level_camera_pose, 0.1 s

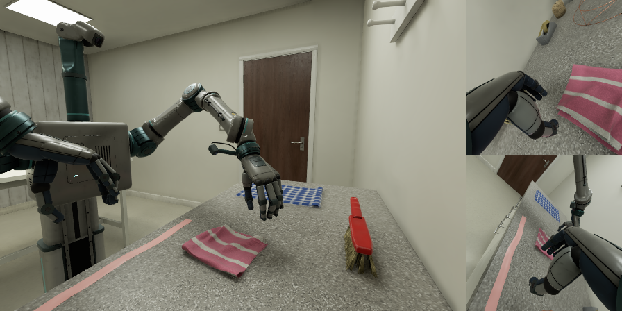R -257 132 354, 19 98 1, 65 -13 75, 60, tips 15 10 122, 21 85 123, 4 85 123, -12 85 120, -28 86 105. L 60 200 505, 5 100 1, -43 2 90, 53, tips 15 -14 122, 21 -81 123, 4 -82 123, -13 -82 120, -27 -83 106. Camera 1193, 0 13 99, 100 0 0
R436533339519598501565487575060t500500500i500500500m500500500r500500500l500500500 L515550376505600501457502590053t500500500i500500500m500500500r500500500l500500500

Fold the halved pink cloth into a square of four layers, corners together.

R436533339519598500565487575060 L515541384505600501457501590060t500504500i500497500m500497500r500497500l500497499
